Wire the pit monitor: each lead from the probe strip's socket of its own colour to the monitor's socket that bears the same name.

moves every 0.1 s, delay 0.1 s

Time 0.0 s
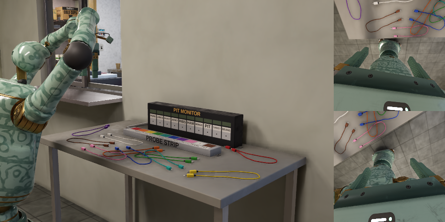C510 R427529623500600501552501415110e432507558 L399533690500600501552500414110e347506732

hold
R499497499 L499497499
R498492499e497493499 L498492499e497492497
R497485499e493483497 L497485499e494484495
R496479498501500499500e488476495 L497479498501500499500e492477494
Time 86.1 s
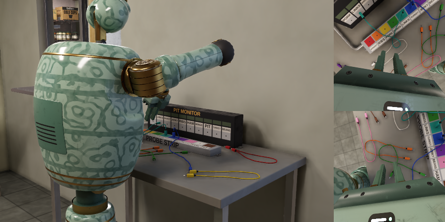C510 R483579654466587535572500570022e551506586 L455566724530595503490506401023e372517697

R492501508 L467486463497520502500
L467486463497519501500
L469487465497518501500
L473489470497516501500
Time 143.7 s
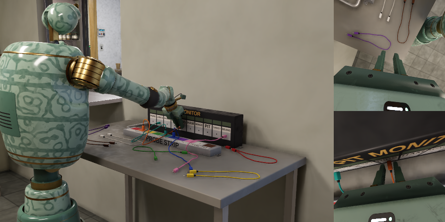C510 R522607737535586537572501430023e484554647 L377557755525596485447500415023e296522741

R499493499
R498485498500499499500e508495496
R497474496497496498500
R496468495494492498500
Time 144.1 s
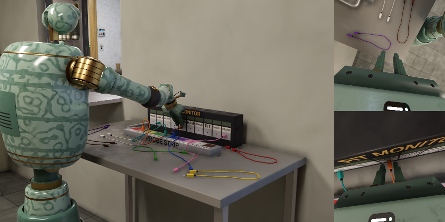C510 R521602736535586537572500431023e486553645 L377557755525596485447500415023e296522741

R496470494492488497500
R495476494491486496500
R495480494490485495500
R496482495490484495500
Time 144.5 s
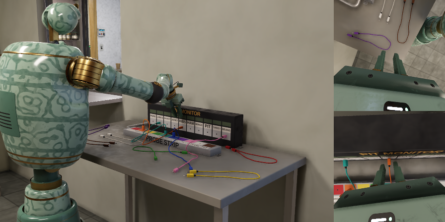C510 R519591734534588533583488446023e489549645 L377557755525596485447500415023e296522741

R496483495490484496500
R495483494490485497500
R495484492490485497500
R495487491490484497500
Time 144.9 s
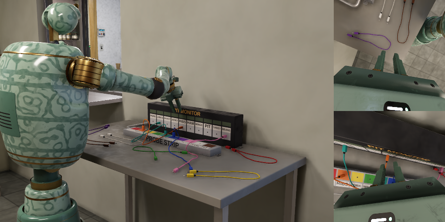C510 R517583732532591527592477469023e490544645 L377557755525596485447500415023e296522741

R496491489490484497500
R495495486490484497500
R495498484490484497500
R495500482490484498500
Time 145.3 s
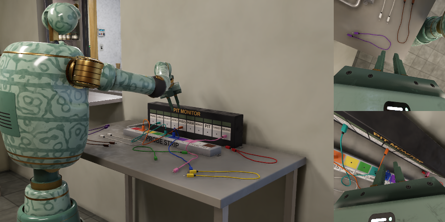C510 R515580726530593521595469500023e492542643 L377557755525596485447500415023e296522741

R495502481490484499500
R494502481491484499500
R495502481491484499500
R495502481490483499500
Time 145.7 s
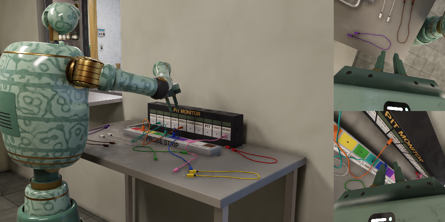C510 R513581719528595516592469524023e495543640 L377557755525596485447500415023e296522741

R495502481490483499500
R495501481491484499500
R495501481491484500500
R495502481491483500500
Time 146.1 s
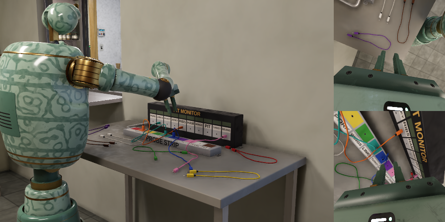C510 R511581711527596509582472550023e497544635 L377557755525596485447500415023e296522741

R494502481491483501500
R494502480491483501500
R495501481491483501500
R495501481491484501500
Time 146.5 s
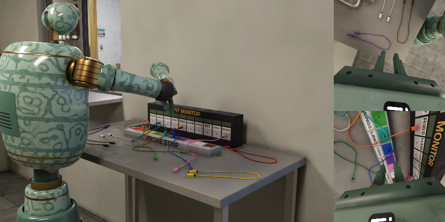C510 R509582703524597504566481572023e500544631 L377557755525596485447500415023e296522741

R494501481492484501500
R495502481492483502500
R495502481491483502500
R495502481491483502500
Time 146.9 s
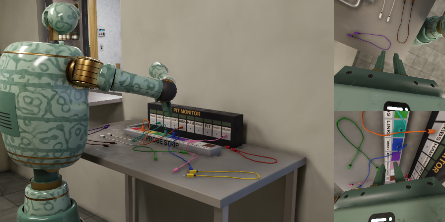C510 R507583695522597498546492588023e502544626 L377557755525596485447500415023e296522741

R494502481492483503500
R495503481492483503500
R495503481492483503500
R495503481492484503500
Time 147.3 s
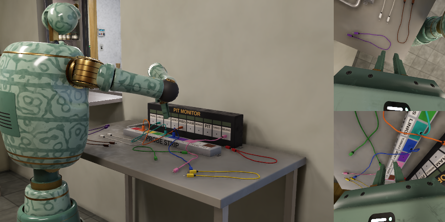C510 R504584687520598491522504597023e504544622 L377557755525596485447500415023e296522741

R494503482492483504500e505494490
R495503481492483504500e505493490
R495503481493483504500e504496490
R495503481493483505500e504495490
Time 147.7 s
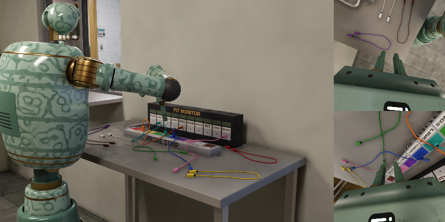C510 R502586679518597485496516599023e506542617 L377557755525596485447500415023e296522741

R495503481493484505500e504493490
R495502482493484505500e503494491
R494502482493483505500e503493491
R494503481493483505500e503494491
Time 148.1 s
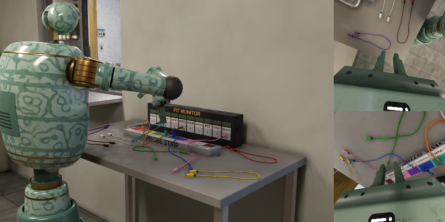C510 R500587670516596479467525591023e508539611 L377557755525596485447500415023e296521741

R495503481493484506500
R495503481493484506500
R495503481493483506500e503494491
R495503481493483507500
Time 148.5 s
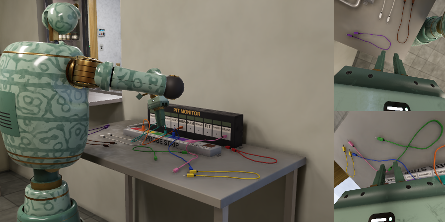C510 R498589663514595474447530579023e509538608 L377557755525596485447500415023e296521741

R495502482493484507500e502493492
R495503482493484507500e502495492
R495505483494484507500
R496507485494484508500e500503494
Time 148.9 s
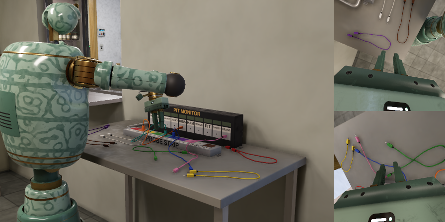C510 R495591655511594467424530558023e510536603 L377557755525596485447500415023e296522741

R496510487494484508500e500501496
R496512488494484508500
R497514490494484508500
R498515491494484508500
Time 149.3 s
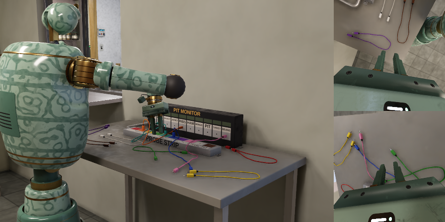C510 R494595650509592462411525538023e510537602 L377557755525596485447500415023e296522741

R497515491495484509500e498507500
R497515492495484509500
R497515492495485509500
R498516492495485509500
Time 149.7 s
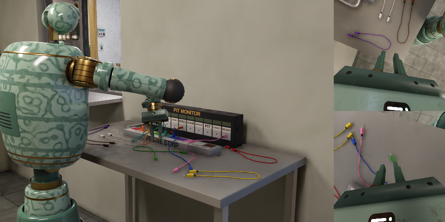C510 R493602647507590456402515513023e509541602 L377557755525596485447500415023e296521741

R498514492495486509500
R498512493496488508500e499504501
R498508495497491505500
R499505497498494503500
